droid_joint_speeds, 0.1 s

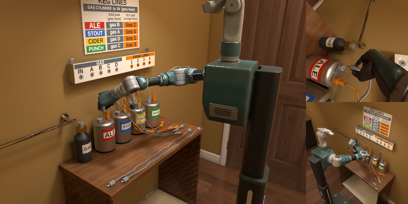R joints 75 24 -83 93 27 -60 4, 675 24 277, 63 -37 -68, 49 87 -2, 4, tips 15 33 124, 16 60 124, 6 45 63, -10 43 55, -22 42 50. Torso joints 785. Base. Camera -152 961 727, 46 -83 -32, -87 -49 1

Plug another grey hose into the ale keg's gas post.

[-0.03, 0.13, -0.08, -0.27, 0.12, 0.72, -0.44, 1.00, 0.000, 0.000, 0.000, 0.000, 0.000, 0.000, 0.000, 0.000, 0.000, 0.000, 0.000, 0.000, 0.000, 0.000, 0.000, 0.000, 0.000, 0.000, 0.00]
